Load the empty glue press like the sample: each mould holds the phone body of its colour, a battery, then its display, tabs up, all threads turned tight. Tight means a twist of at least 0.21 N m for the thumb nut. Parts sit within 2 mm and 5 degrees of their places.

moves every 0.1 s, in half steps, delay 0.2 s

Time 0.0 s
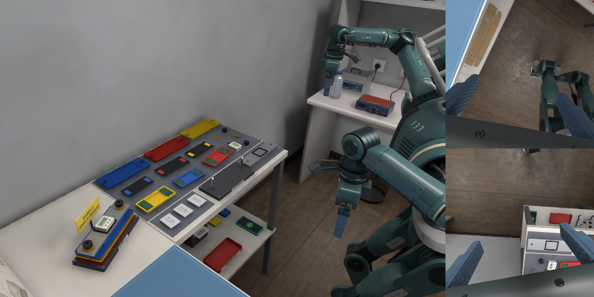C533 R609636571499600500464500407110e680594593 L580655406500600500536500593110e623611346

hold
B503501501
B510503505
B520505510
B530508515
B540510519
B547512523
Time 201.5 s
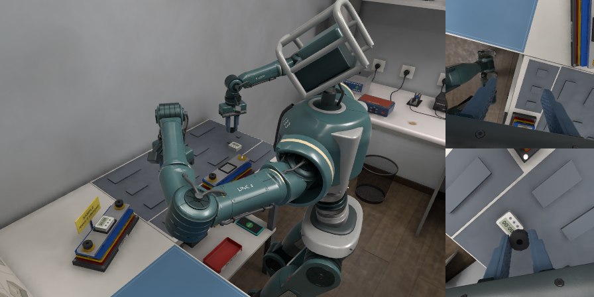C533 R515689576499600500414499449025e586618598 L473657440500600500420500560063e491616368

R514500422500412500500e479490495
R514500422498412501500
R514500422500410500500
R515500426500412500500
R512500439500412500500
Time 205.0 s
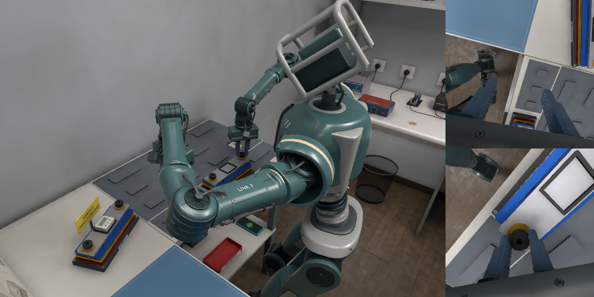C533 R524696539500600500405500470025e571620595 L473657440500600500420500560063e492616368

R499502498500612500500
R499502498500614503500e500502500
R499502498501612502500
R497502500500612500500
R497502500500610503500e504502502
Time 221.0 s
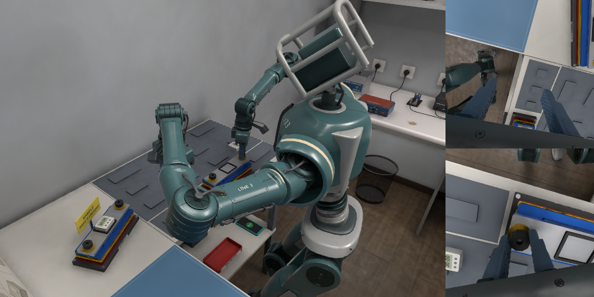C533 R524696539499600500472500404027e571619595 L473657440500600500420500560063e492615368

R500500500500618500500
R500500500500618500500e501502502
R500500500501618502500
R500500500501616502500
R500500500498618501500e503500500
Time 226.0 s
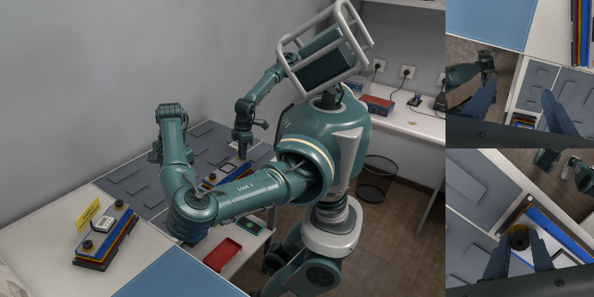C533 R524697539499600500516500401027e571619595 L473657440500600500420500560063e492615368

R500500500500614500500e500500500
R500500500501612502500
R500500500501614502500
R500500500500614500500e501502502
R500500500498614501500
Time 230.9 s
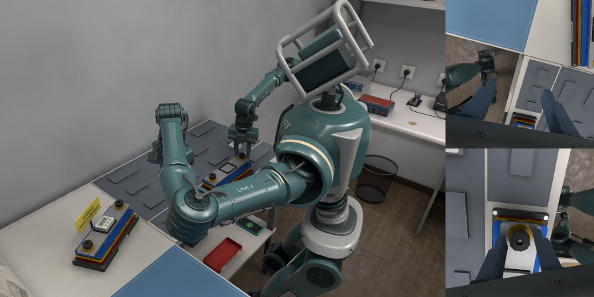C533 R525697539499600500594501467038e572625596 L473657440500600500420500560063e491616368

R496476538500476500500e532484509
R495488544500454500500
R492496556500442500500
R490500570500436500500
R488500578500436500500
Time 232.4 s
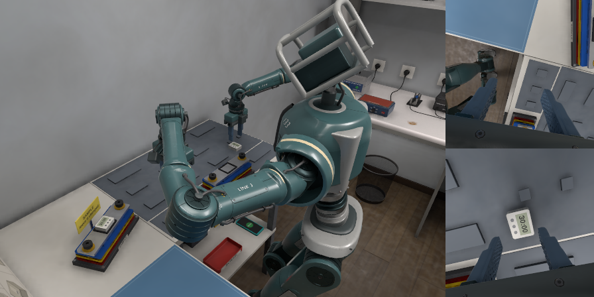C533 R518702583500600499564500577053e590626599 L473657440500600500420500560063e492615368

hold
hold
R502516499500498500500
R502530499
R500532500
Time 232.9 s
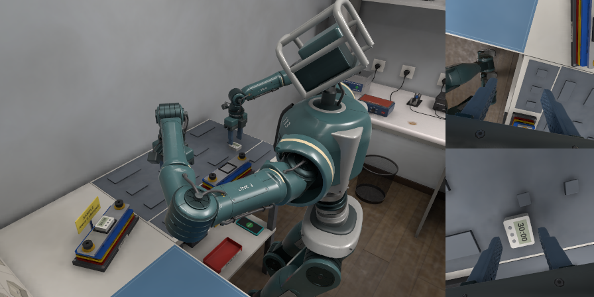C533 R518706584499600500564501577053e589628599 L473657440500600500420500560063e492615368

R499526498
R502516499
hold
hold
R500500500500500500483
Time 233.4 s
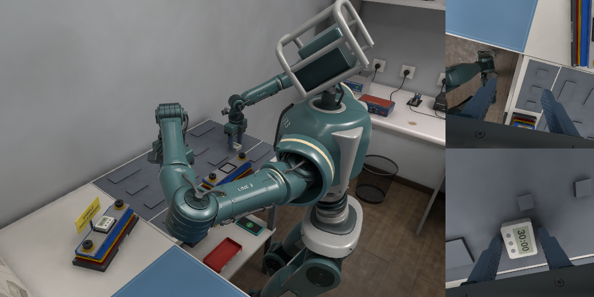C533 R518713584499600500563500577053e587631599 L473657440500600500420500560063e492615368

hold
hold
hold
hold
hold
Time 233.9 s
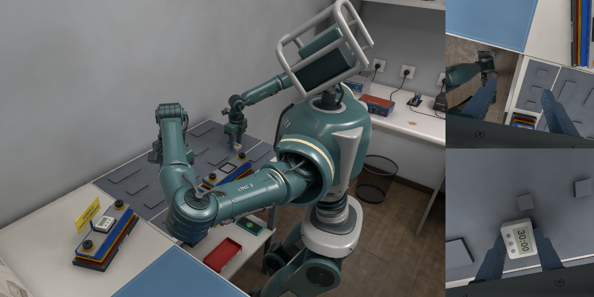C533 R518713584499600500563500577040e587631599 L473657440500600500420500560063e492615368

R500500500500500500496
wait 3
R500470500
R498438497e511474502 Le500500500
R496416481
R495412464502496499500
R494432455502476499500
R492460446500454500500
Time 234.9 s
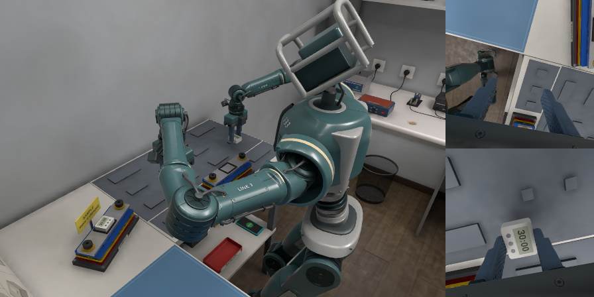C533 R518699581499600500563500578039e589626599 L473657440500600500420500560063e492615368

R491480434497440500500
R490490426499430498500e460488493
R488496414500428500500e450490490
R487498402500428500500e439492485
R487502402500428500500e433492480
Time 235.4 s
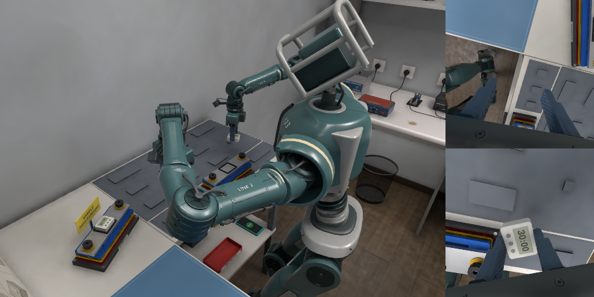C533 R516690563500600501516499599039e583622598 L473657440500600500420500560063e492615368

R487502402498428501500e427496472
R487500402497428500500e426496468
R487500405499430498500
R489502418500432500500
R492506436500440500500
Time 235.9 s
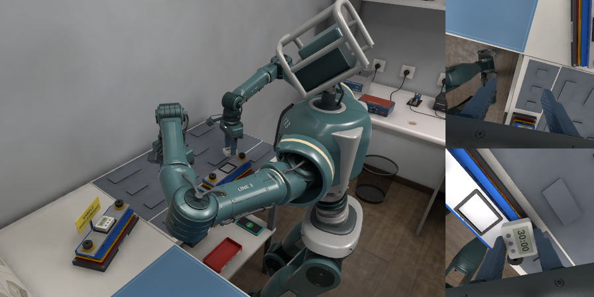C533 R512690536500600500448500586039e564620592 L473657440500600500420500560063e491615368

R495516454498464501500
R496526468498488501500
R498520484
hold
hold
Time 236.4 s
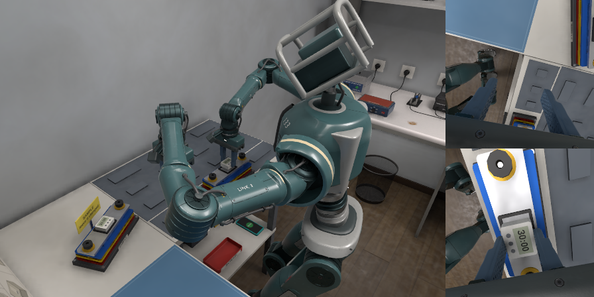C533 R511694521499600500421499562039e550622584 L473657440500600500420500560063e491616368

hold
hold
R499502498
R499504498502500499500
R500506500
R498506501
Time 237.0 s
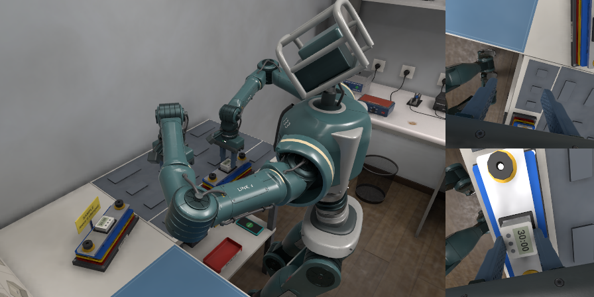C533 R510695521499600500422499562039e550623584 L473657440500600500420500560063e492616368

R498508501
R500510500
R502508499
hold
hold
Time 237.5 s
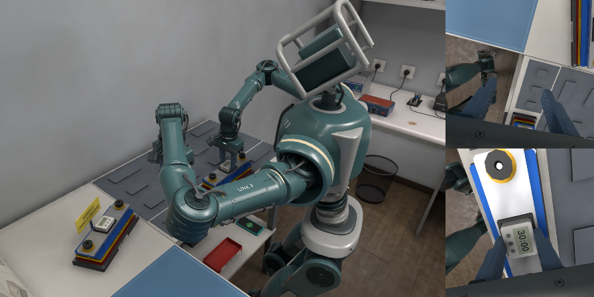C533 R510697521500600501422499562039e549624583 L473657440500600500420500560063e492616368

R500500500500500500510
hold
hold
hold
hold
hold
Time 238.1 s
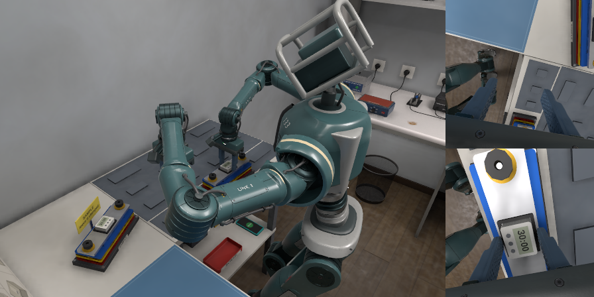C533 R510697521500600501422499562049e549624583 L473657440500600500420500560063e492616368

R500496500
R500474500
R500450500
R500426500e510458503
R500410500e513446500
R497404500
R499412498
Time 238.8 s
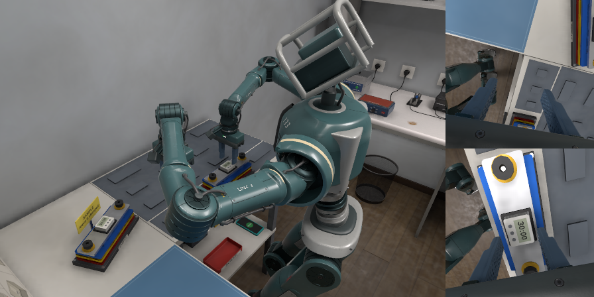C533 R510687521500600501422499562049e550619584 L473657440500600500420500560063e492615368

R500430500
R500456500
R498480501
R500494500
R500500500
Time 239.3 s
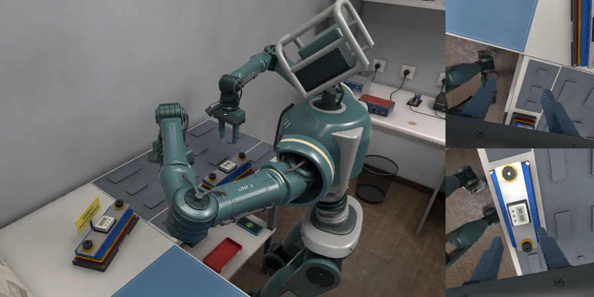C533 R510666521500600501422499562049e553608583 L473657440500600500420500560063e492615368

hold
hold
hold
hold
hold
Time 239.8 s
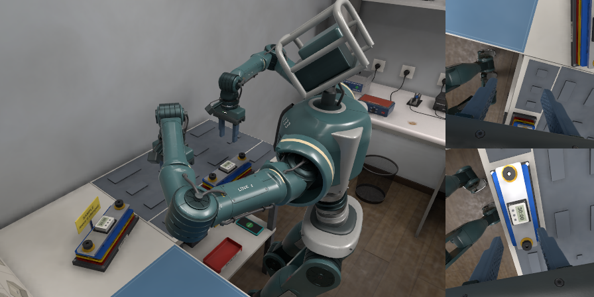C533 R510665521500600501422499562049e553608583 L473657440500600500420500560063e492615368

hold
hold
hold
hold
hold
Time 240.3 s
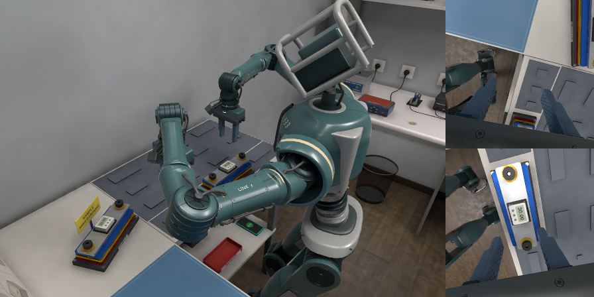C533 R510665521500600501422499562049e553608583 L473657440500600500420500560063e492615368

done
